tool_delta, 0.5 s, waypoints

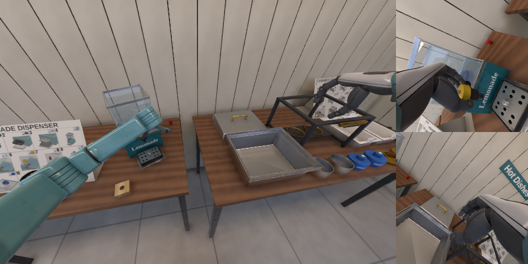R 388 201 356, -4 95 30, -15 -31 94, 47, tips 15 16 125, 21 78 126, 4 78 125. L -269 419 490, -44 90 5, 27 19 -94, 42, tips 15 -18 124, 21 -75 125, 4 -76 126. Base. Head 6 40. Camera 603, 0 65 76, 100 0 0

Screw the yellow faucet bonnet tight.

R501499500i500500500m500501500 L499500501499499499491t500496500i500503500m500506499
